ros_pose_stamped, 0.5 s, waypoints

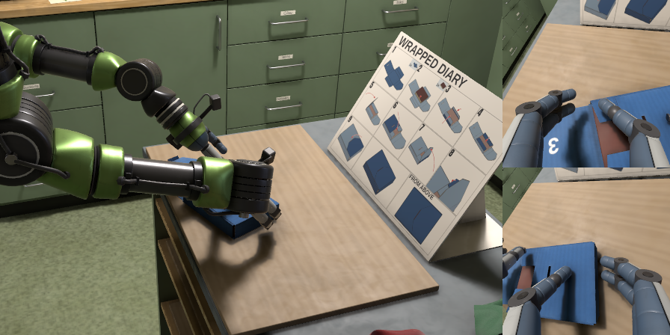R 525 -74 52, 44 46 -77, 50 -84 -21, 42, tips 0 -30 146, 12 29 147, -12 29 146. L 497 80 69, 62 21 -76, 19 -97 -11, 32, tips 0 27 146, 12 -23 146, -12 -23 146. Base. Camera 214 -1104 799, 24 82 -52, 96 -26 3
right_pose: {position: {x: 0.5250, y: -0.0738, z: 0.0525}, orientation: {x: -0.916, y: -0.215, z: -0.285, w: 0.184}}
right_gripper: {position: 0.0421}
right_thumb: {thumb_x: 0.0000, thumb_y: -0.0304, thumb_z: 0.1456}
right_index: {index_x: 0.0115, index_y: 0.0286, index_z: 0.1467}
right_middle: {middle_x: -0.0115, middle_y: 0.0290, middle_z: 0.1465}
left_pose: {position: {x: 0.4967, y: 0.0796, z: 0.0691}, orientation: {x: -0.935, y: -0.073, z: -0.337, w: 0.086}}
left_gripper: {position: 0.0324}
left_thumb: {thumb_x: 0.0000, thumb_y: 0.0266, thumb_z: 0.1461}
left_index: {index_x: 0.0115, index_y: -0.0229, index_z: 0.1463}
left_middle: {middle_x: -0.0115, middle_y: -0.0231, middle_z: 0.1462}
base: {forward: 0.0000, left: 0.0000, turn_left: 0.000}

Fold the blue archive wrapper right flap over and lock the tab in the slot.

right_pose: {position: {x: 0.5251, y: -0.0741, z: 0.0496}, orientation: {x: -0.917, y: -0.215, z: -0.285, w: 0.178}}
right_gripper: {position: 0.0393}
right_thumb: {thumb_x: 0.0000, thumb_y: -0.0270, thumb_z: 0.1454}
right_index: {index_x: 0.0115, index_y: 0.0281, index_z: 0.1463}
right_middle: {middle_x: -0.0115, middle_y: 0.0293, middle_z: 0.1465}
left_pose: {position: {x: 0.3710, y: 0.1237, z: 0.0752}, orientation: {x: -0.922, y: -0.009, z: -0.367, w: 0.124}}
left_gripper: {position: 0.0307}
left_thumb: {thumb_x: 0.0000, thumb_y: 0.0246, thumb_z: 0.1451}
left_index: {index_x: 0.0115, index_y: -0.0235, index_z: 0.1462}
left_middle: {middle_x: -0.0115, middle_y: -0.0224, middle_z: 0.1462}
